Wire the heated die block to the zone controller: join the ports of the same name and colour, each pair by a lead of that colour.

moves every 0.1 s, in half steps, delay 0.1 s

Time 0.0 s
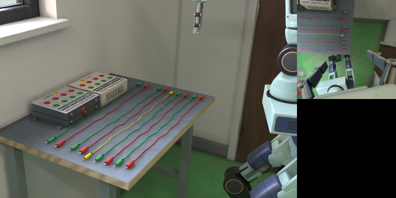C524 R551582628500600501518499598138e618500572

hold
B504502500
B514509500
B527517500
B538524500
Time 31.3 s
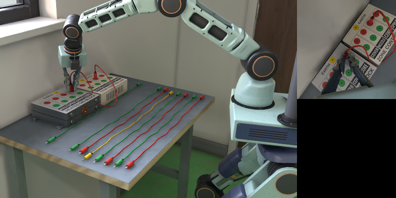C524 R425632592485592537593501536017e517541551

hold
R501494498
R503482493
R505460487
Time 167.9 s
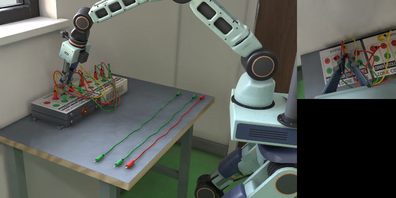C524 R421626584467592521549498587012e525531553

hold
hold
R498504499502500501500
R498510499501500503500
R498512499
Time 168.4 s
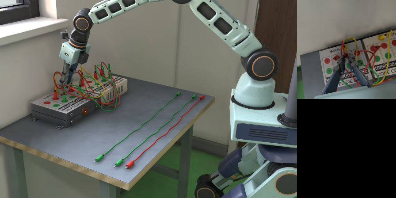C524 R421627583466592521549498587012e525531553

R499512502502500501500
R499512502
R500512500
R500514500
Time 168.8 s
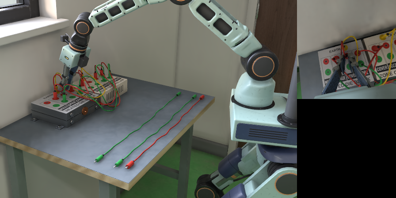C524 R421630583466591522549498587012e524531552

R500520500
R501524498
R501530498
R501536498
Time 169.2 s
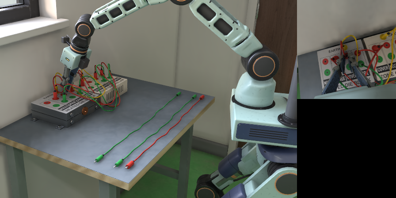C524 R421631583464591523549498587012e524532552

R503540499
R503536499
R501530498
R501518498
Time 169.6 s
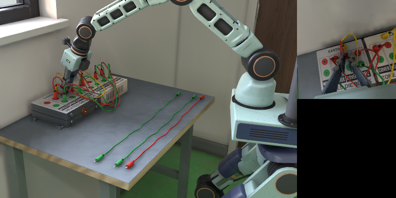C524 R421632583463590523549498587012e524532552

R498504499
R498502499
hold
hold
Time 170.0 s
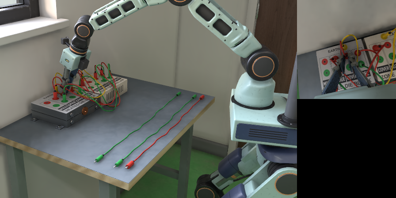C524 R421632583465591522549498587012e524532552

R500502500498500499510
R500502500498500499508
R500502500500500500500
hold
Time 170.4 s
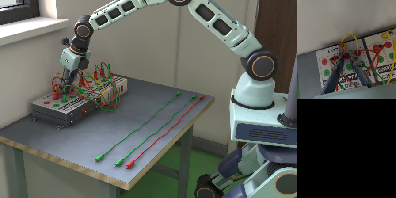C524 R421632583466591521549498587021e523532553

R498496499
R497492501
R497490501
R497488501
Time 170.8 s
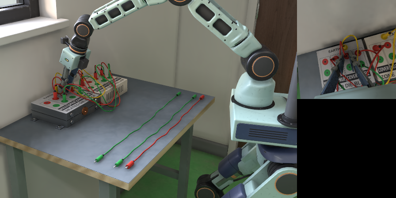C524 R421631583466591522549498587021e524532553

R497488501
R500490500
R500490500
R497488501
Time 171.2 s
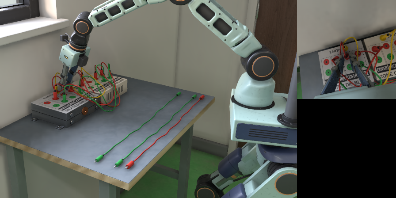C524 R421629584466591522550498587021e524532553

R497488501
R497490501
R497488501
R497488501
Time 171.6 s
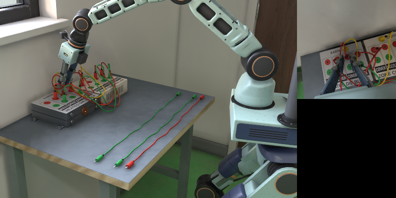C524 R420626584466591522549498587021e524531553

R497488501
R498490499
R498490499
R497490501
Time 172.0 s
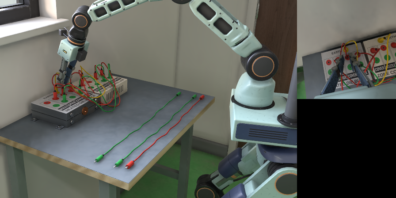C524 R420624584466591522549498587021e525531553

R497490501
R497490501
R498490499
R500496500
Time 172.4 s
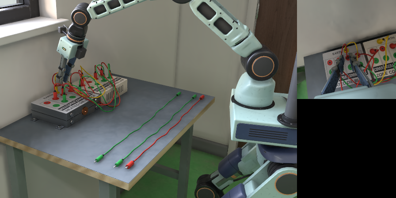C524 R419621584466591522549498587021e525530553

hold
hold
R508490497
R516478491
R525462484
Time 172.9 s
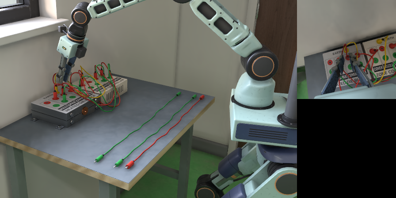C524 R420620584466591522550498587021e526530553

R531452482
R527458485
R520472488
R509488493
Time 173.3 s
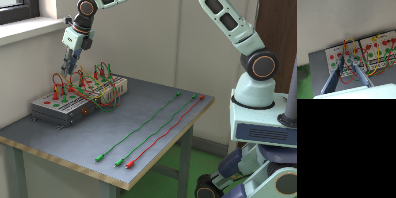C524 R426611580465591522549498587021e534522551

hold
hold
R505500491494504498500
R514498482491508496500
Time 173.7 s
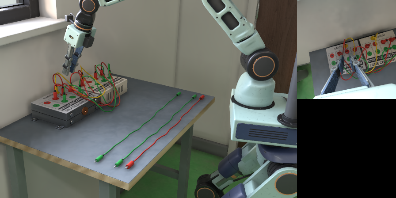C524 R427610580465591522549498587021e534521550

R521496467482512495500
R529498453476516495500
R535498449472518494500
R537498444471520491500
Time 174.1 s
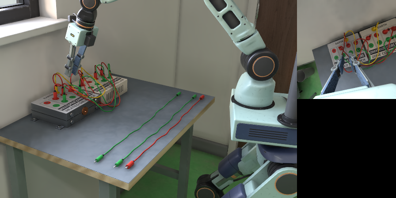C524 R431609573470594513557507582021e536520551

R536496445471520491500
R537498444469520490500
R536498445469520492500
R537498444469522492500
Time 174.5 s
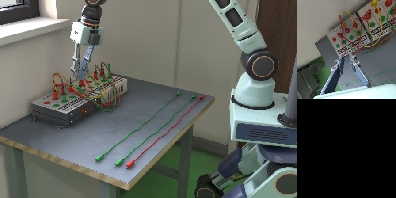C524 R440609561476597496569520569021e539517552

R538498446469520490500
R538498446471520491500
R536498445471520491500
R536498445469520492500
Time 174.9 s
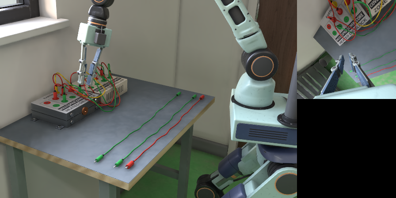C524 R448609549480595478581529551021e544514554

R537500448469520492500
R537502450471520491500
R535506447471520491500
R535512447469520492509
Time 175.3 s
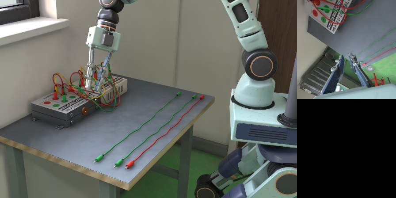C524 R456609537481589460589533531021e549511555

R537518450469520492500
R535520454471520491500
R533526453471520491500
R533532453469522492500
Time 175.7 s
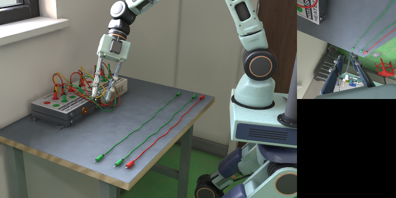C524 R464612526478580444594532509030e552509557

R534538457469522492500
R530540460471520493500
R528544461471520493500
R528548461471520491500
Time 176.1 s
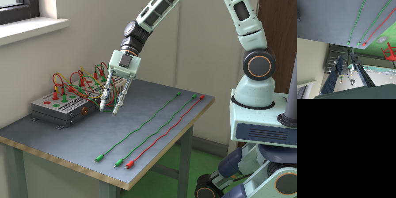C524 R471620516472567431596526487030e551510560

R529550464471520491500e456530519
R528550466471520493500
R526550465471520493500
R526550467471520491500
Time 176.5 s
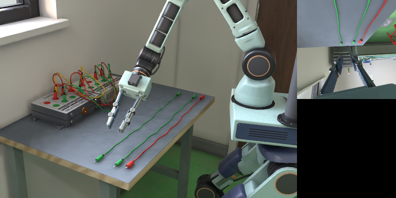C524 R478631507465552422593515468030e541517565

R524546471475518492500
R520536476481516495500
R514526482486510497500
R509518488492506499500
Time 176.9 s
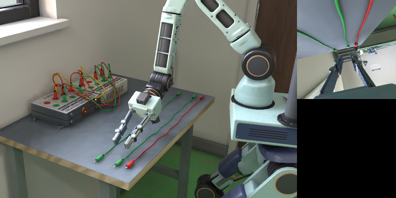C524 R483641501456539419588503453030e530529571

R505510493496502499500
R504504495
hold
hold
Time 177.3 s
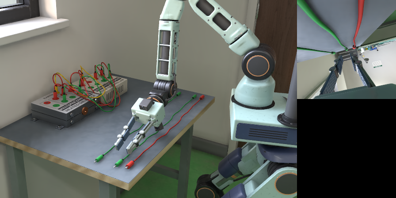C524 R484643499454536418587500451030e526533572

hold
R497502492500500500487
R495506485
R492514476
R490520470500498500500
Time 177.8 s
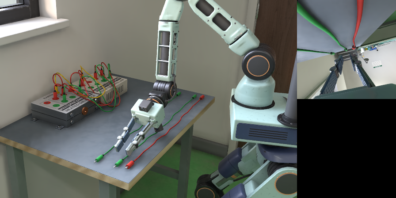C524 R484644497455536418587500451023e525534571

R490524475
R496524483
R498518493
R499512497
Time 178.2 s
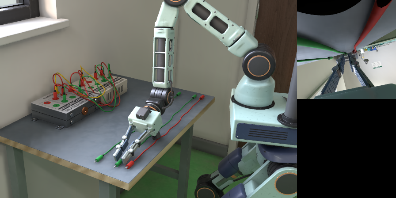C524 R482649492455536418588500452017e521539568

hold
R500504500
R500504500503500499483
hold
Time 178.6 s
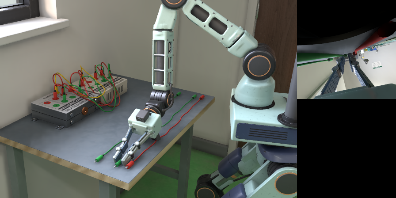C524 R482650492455535418588500452017e520540568

hold
hold
hold
hold
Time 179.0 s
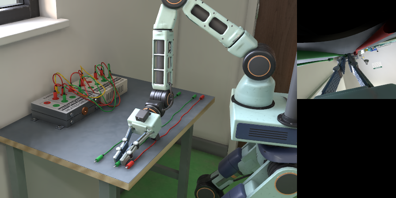C524 R481650492455536418588501452011e520540568

hold
hold
R505490504503498499500
R505472508507496498500
R502444518514492501500
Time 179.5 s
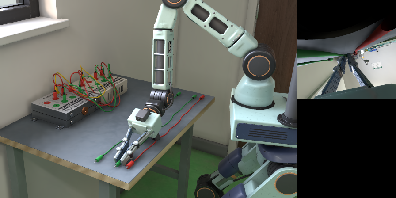C524 R482649492456537418588501453010e523536568

R498424527523486502500
R493416536527482502500
R483416543529482503500
R474422550531482503500
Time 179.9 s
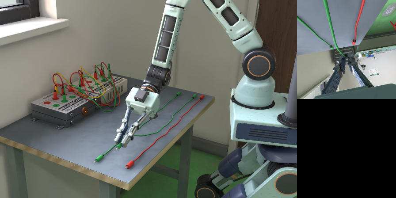C524 R481635498462548421592508461010e538519564

R469428552531482503500
R463432556529482503500
R462438558529482503500
R462442558531482503500
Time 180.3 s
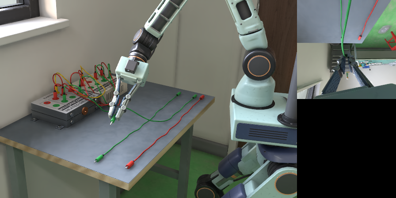C524 R473616511472567431596519479010e556507558

R461448558531482503500
R459452561531482503500
R457460567531482503500
R458470565531482503500
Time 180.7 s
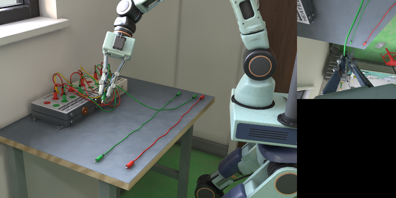C524 R466606523477580444597524495010e557507556

R457478567531482503500
R454484568533482504500
R456492569531484503500
R455496571531482503500
